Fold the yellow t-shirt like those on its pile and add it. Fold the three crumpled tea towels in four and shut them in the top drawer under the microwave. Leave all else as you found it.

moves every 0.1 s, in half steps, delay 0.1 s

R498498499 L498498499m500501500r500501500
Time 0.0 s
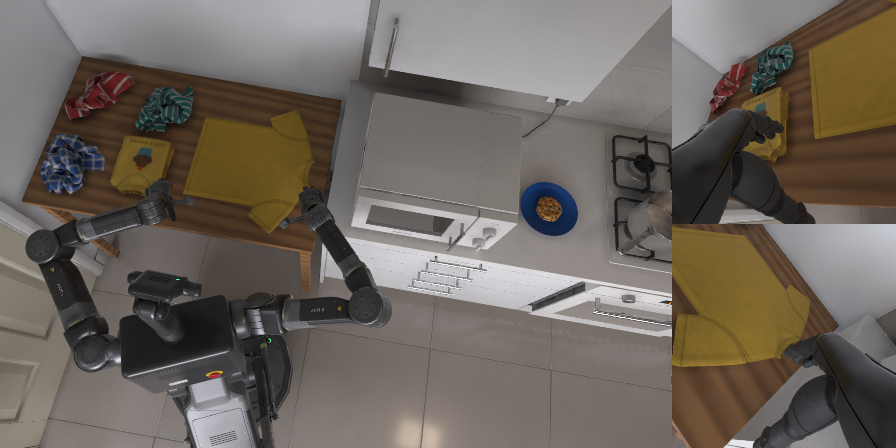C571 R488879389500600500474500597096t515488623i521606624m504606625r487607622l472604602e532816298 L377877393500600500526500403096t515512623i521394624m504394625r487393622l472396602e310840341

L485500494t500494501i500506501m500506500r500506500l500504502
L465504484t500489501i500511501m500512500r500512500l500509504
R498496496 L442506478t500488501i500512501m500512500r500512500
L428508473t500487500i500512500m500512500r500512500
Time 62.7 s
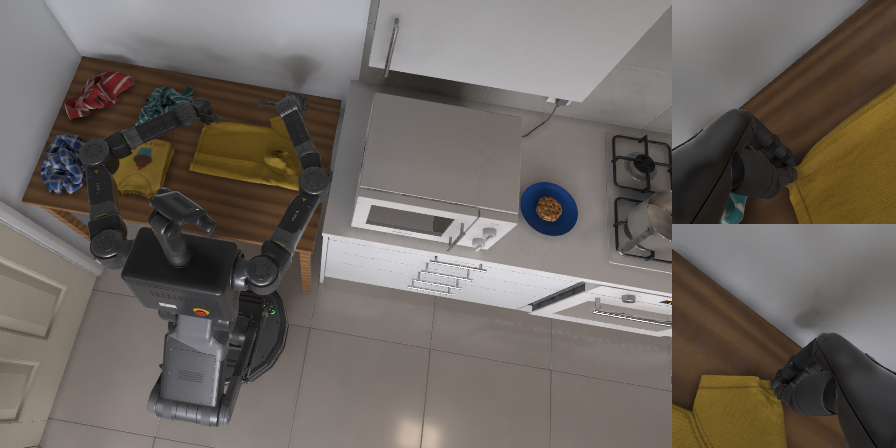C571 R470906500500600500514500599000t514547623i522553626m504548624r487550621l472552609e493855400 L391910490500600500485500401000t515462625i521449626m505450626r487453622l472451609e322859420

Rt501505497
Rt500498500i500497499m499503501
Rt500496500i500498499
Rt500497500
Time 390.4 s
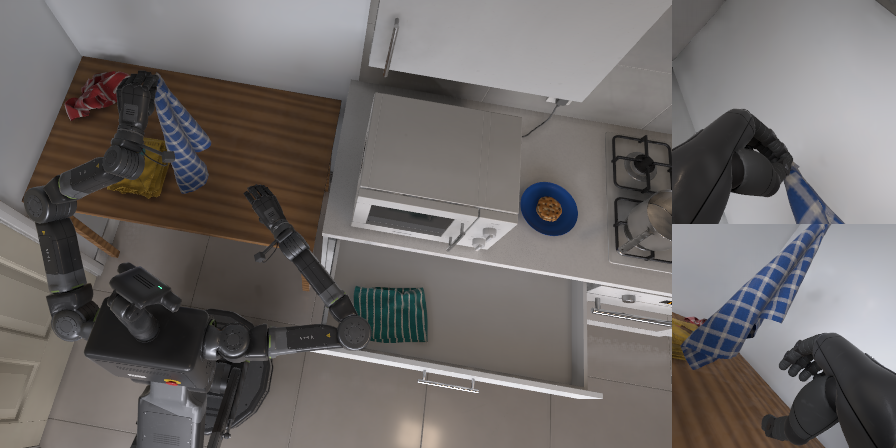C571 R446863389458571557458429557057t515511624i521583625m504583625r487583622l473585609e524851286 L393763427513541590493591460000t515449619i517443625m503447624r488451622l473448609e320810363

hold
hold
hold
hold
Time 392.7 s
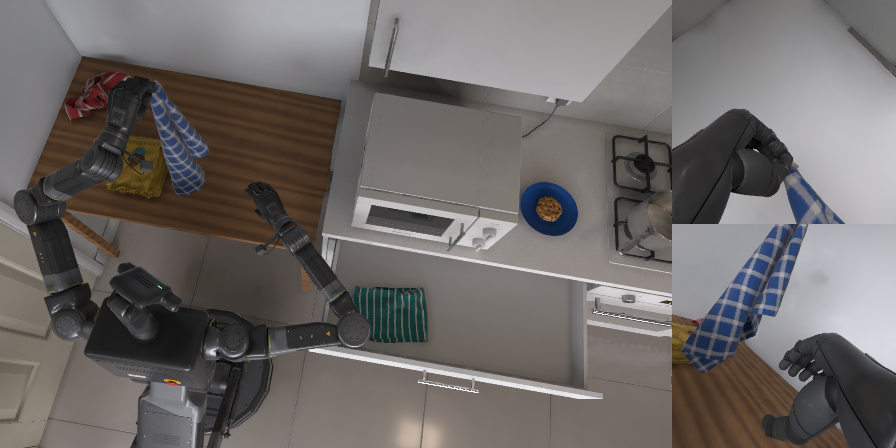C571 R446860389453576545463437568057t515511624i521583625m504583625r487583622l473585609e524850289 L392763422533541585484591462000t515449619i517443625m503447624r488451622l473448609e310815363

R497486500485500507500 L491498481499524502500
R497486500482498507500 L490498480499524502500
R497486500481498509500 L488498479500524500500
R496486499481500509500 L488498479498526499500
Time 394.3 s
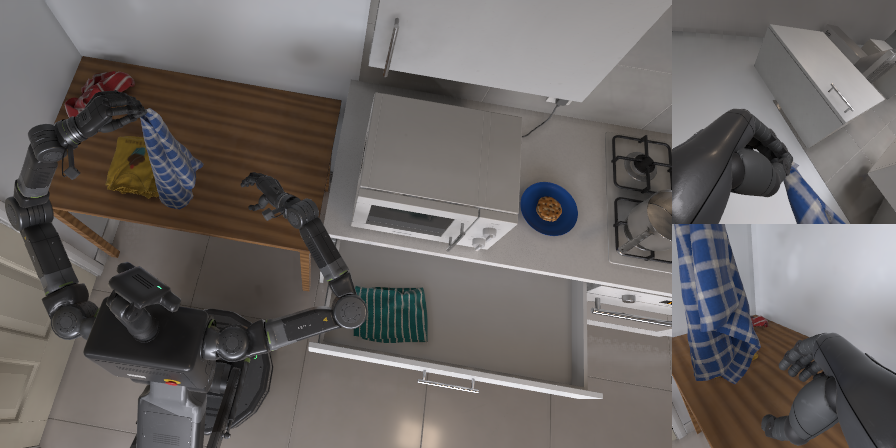C571 R443851390432574501471472591057t515511624i521583625m504583625r487583622l473585609e521846302 L388763403582544537460590482000t515449619i517443625m503447624r488451622l473448609e298827363

R493488500487494511500 L494500474502532501500
R493486500487494511500 L494500474502532501500
R491488499487494511500 L495500476502530501500e520504510
R490488497487494511500 L496498475500530503500e526500509
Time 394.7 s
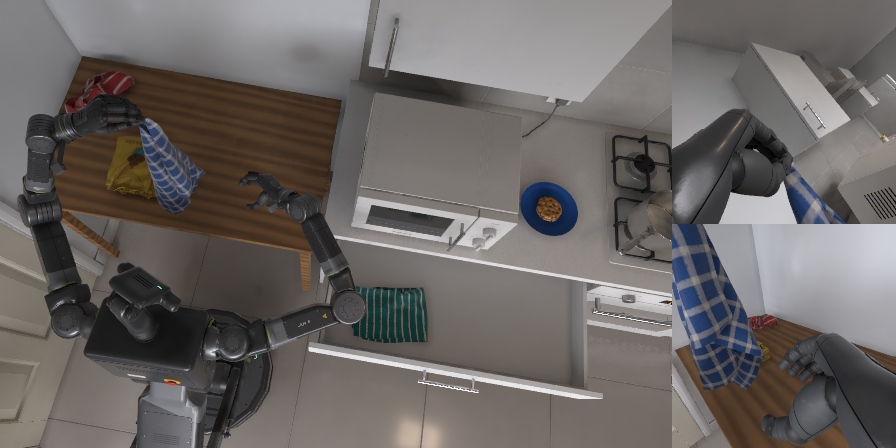C571 R442848390427568492469478593057t515511624i521583625m504583625r487583622l473585609e520846306 L387764398587545519456589492000t515449619i517443625m503447624r488451622l473448609e303830367

R490490497487496511500 L496498475500528503500e527498510
R490486497489496512500e496496509 L497498473502528501500
R490494497487496511500 L498504479500528503500
R488486499490494510500 L498496476502528501500
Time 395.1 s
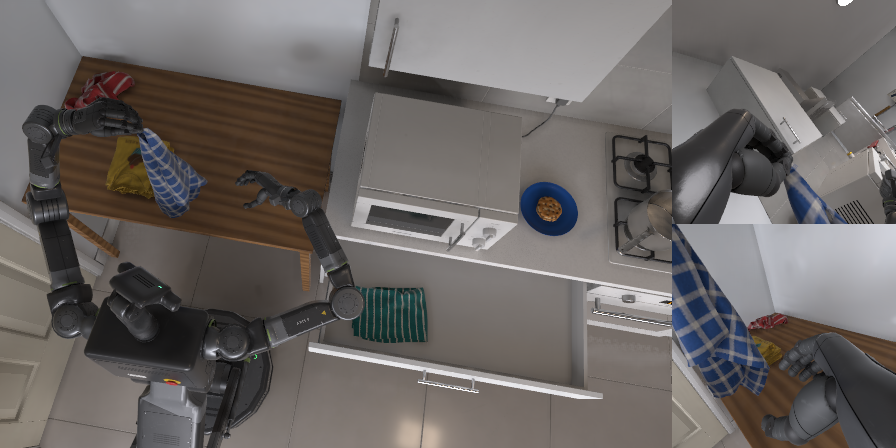C571 R440847389422561483468484593057t515511624i521583625m504583625r487583622l473585609e519847308 L387764393589546501454589502000t515449619i517443625m503447624r488451622l473448609e307831368

R488494499489494509500 L498502479500528503500
R488490499489496509500 L498500479500526503500
R488490496489496509500 L501500478500526503500
R488492496490496510500 L499500477502524501500
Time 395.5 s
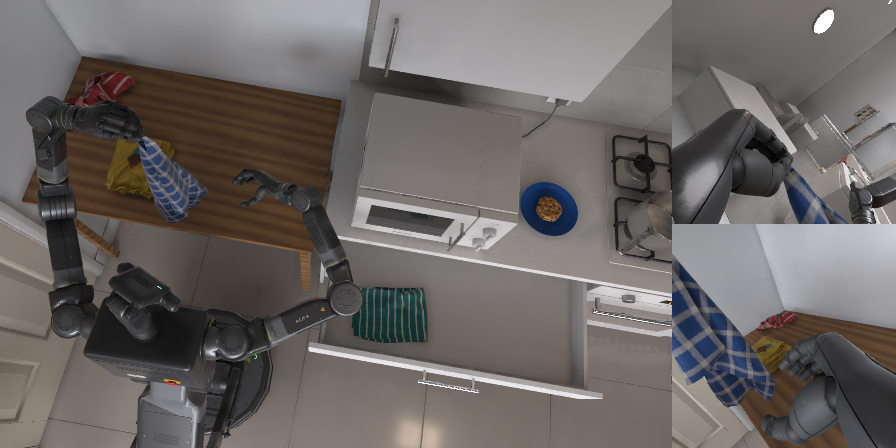C571 R438844389419553476465489593057t515511624i521583625m504583625r487583622l473585609e518847311 L387764388586548484454588512000t515449619i517443625m503447624r488451622l473448609e314829370

R490492497491496509500 L498500479500522500500
R490492497491496509500 L500500480500522500500
R490492497491496509500 L500500483502522501500
R490492497492496507500 L500500483502520501500
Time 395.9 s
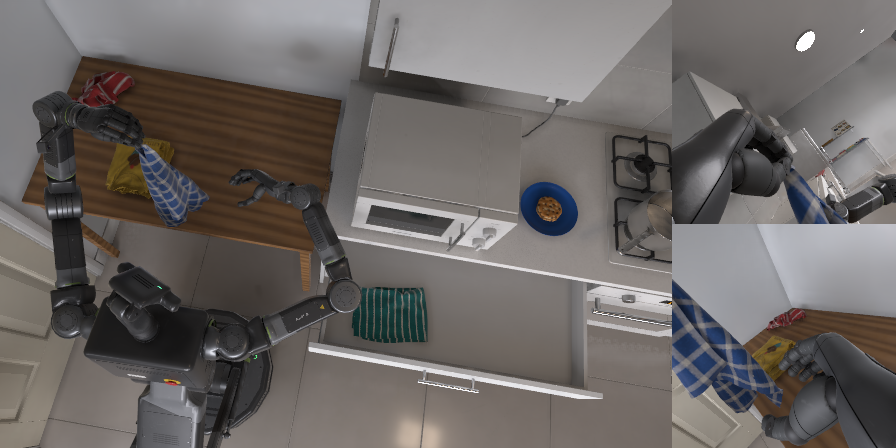C571 R436843389417546470463493593057t515511624i521583625m504583625r487583622l473585609e517847313 L387765384582548470456588520000t515449619i517443625m503447624r488451622l473448609e319828370

R490492497492496507500 L499500482502518501500
R490494497492498507500 L499500484500516503500
R490496497494498505500 L498500486499514502500
R490494497495498504500 L499500487500514500500
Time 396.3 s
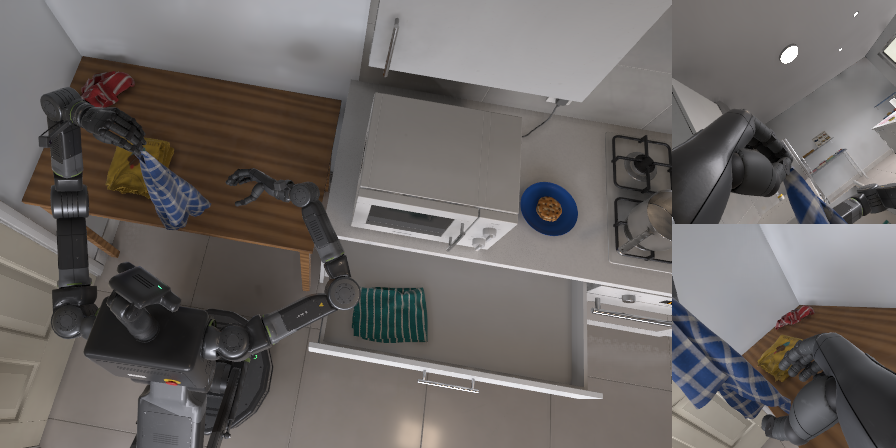C571 R434842388415540465461497592057t515511624i521583625m504583625r487583622l473585609e516848315 L388765380577550460458587527000t515449619i517443625m503447624r488451622l473448609e324826370

R491494499495498504500 L499500487500512500500
R492496497495498504500e497510508 L499498487502510501500
R495496496496498502500e496514509 L497498490502508501500
R495496496498498503500 L498498493500506500500
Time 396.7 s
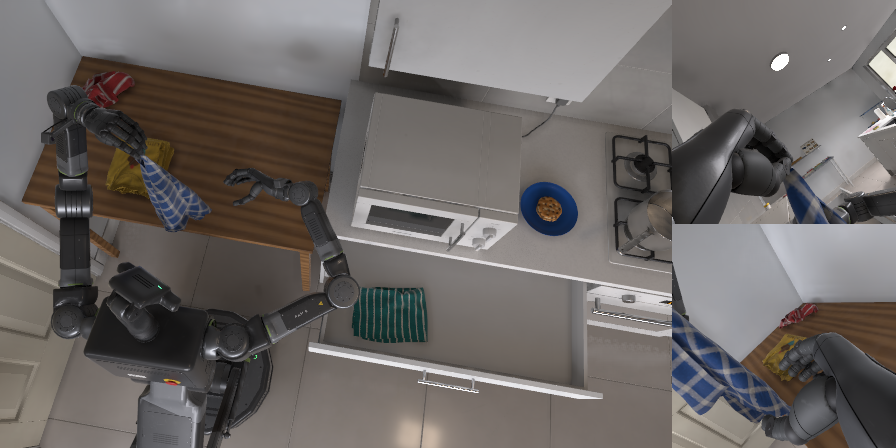C571 R433841388414536463460499592057t515511624i521583625m504583625r487583622l473585609e515849316 L388766378573550453460587530000t515449619i517443625m503447624r488451622l473448609e327825370

R494494498 L498498493500506500500
hold
hold
hold
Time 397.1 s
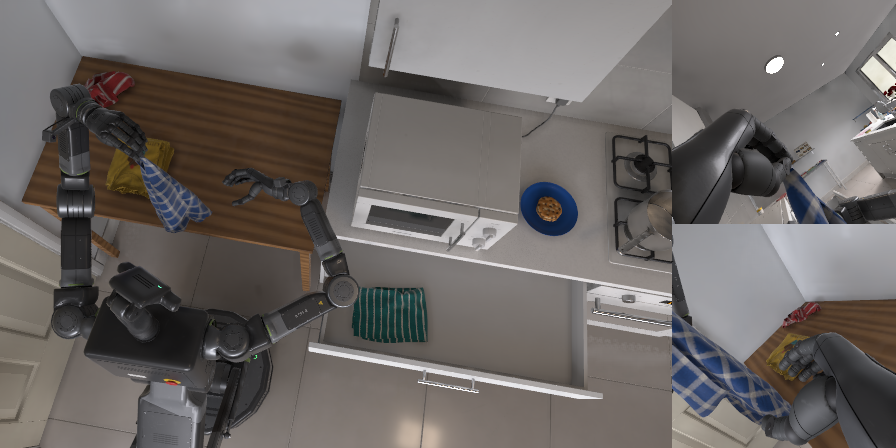C571 R432841388414534461459499591057t515511624i521583625m504583625r487583622l473585609e515850317 L388766377571550451461586532000t515449619i517443625m503447624r488451622l473448609e328825370

hold
hold
hold
hold
hold
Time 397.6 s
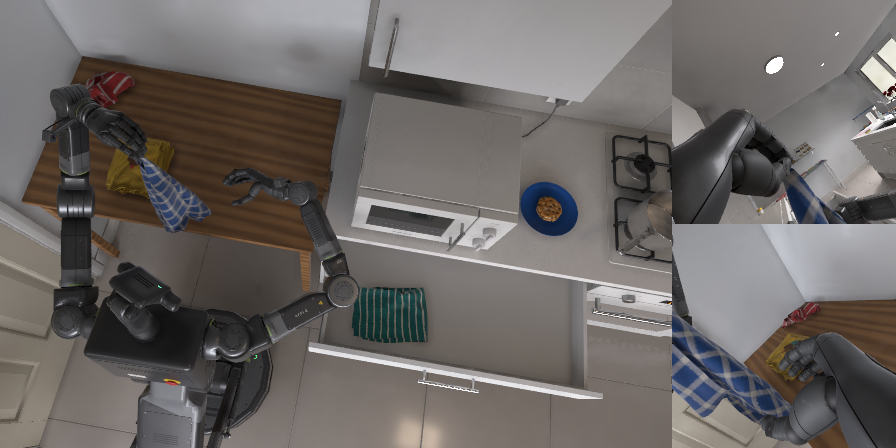C571 R432841388414534461459499591057t515511624i521583625m504583625r487583622l473585609e515850317 L388766377571550451461586532000t515449619i517443625m503447624r488451622l473448609e328825370

hold
R491496491500502500500t500503500i500499500m500499500r500499500l500498500
R482494484500506500500r500495500l500495500
R474494478499508502500t501512500i500495500m500497500
R470492476499510502500t500502500i500498500r500498500
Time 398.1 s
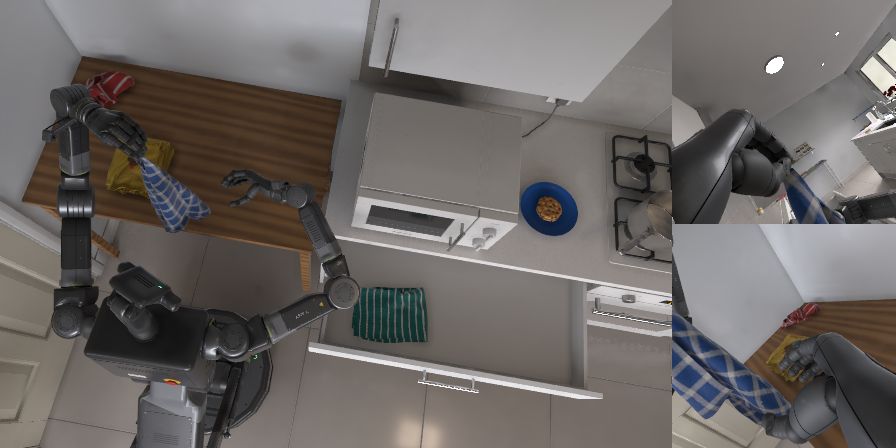C571 R430840386413534464461500592053t515513624i521582625m504582625r488580622l473582609e516850316 L388766377571550451461586532000t515449619i517443625m503447624r488451622l473448609e328825370

R467492474499512502500t500506500i500496500r500499500
R466490472500514500500t500497500i500498500m500497500
R464490471499512502500t500498500m500498500
R466490472499512502500
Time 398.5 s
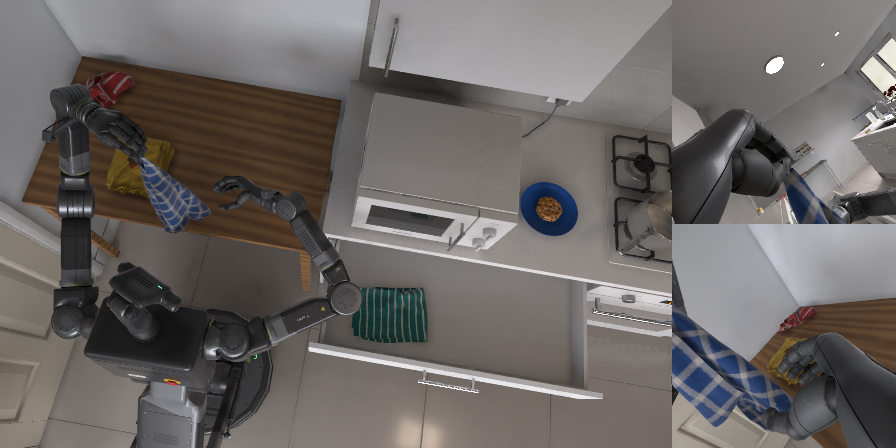C571 R424839382410533471469500595045t515518624i521578625m504579625r488579622l473580609e517849312 L388766377571550451461586532000t515449619i517443625m503447624r488451622l473448609e328825370

R466492472500512503500
R469492475500512503500
R472492477499510502500
R479494482500508500500
